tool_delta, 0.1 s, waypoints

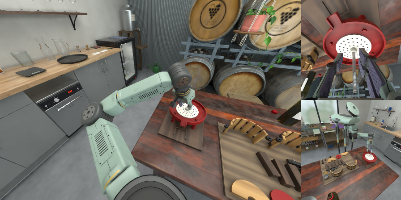R 197 378 408, 38 87 31, -63 0 77, 39. Base. Head 0 40. Camera 554, 0 64 77, 100 0 0

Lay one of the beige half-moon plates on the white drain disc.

R520432489508511516500 B500500500 E498499
